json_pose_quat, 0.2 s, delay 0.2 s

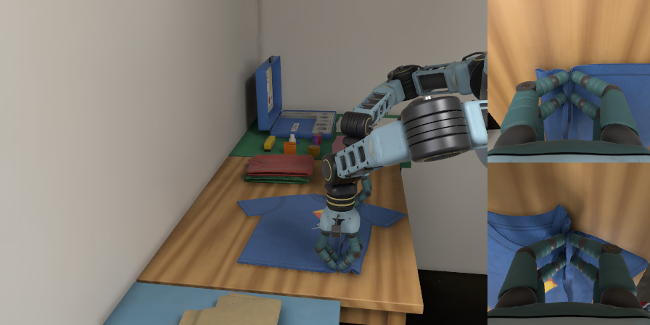R 407 -156 13, 0 0 -100, -100 6 0, 1, tips 18 -11 128, 19 7 127, -19 8 127, -19 -8 128. L 430 194 13, -1 0 -100, 100 -7 0, 1, tips 19 10 128, 19 -7 127, -19 -9 128, -19 9 127. Base. Camera 397 1295 624, 20 -92 -33, -98 -21 -3
{"right": {"position": [0.407, -0.156, 0.013], "rotation": [0.003, -0.684, 0.729, 0.000], "gripper": 0.001, "thumb": [0.018, -0.011, 0.128], "index": [0.019, 0.007, 0.127], "middle": [-0.019, 0.008, 0.127], "ring": [-0.019, -0.008, 0.128]}, "left": {"position": [0.430, 0.194, 0.013], "rotation": [0.001, -0.731, -0.682, 0.002], "gripper": 0.001, "thumb": [0.019, 0.010, 0.128], "index": [0.019, -0.007, 0.127], "middle": [-0.019, -0.009, 0.128], "ring": [-0.019, 0.009, 0.127]}, "base": [0.000, 0.000, 0.000]}

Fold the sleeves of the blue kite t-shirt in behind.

{"right": {"position": [0.406, -0.156, 0.011], "rotation": [0.003, -0.684, 0.729, 0.001], "gripper": 0.000, "thumb": [0.018, -0.009, 0.128], "index": [0.019, 0.005, 0.127], "middle": [-0.019, 0.005, 0.126], "ring": [-0.019, -0.004, 0.127]}, "left": {"position": [0.429, 0.195, 0.011], "rotation": [0.002, -0.731, -0.683, 0.002], "gripper": 0.000, "thumb": [0.019, 0.011, 0.130], "index": [0.019, -0.008, 0.129], "middle": [-0.019, -0.007, 0.129], "ring": [-0.019, 0.007, 0.128]}}
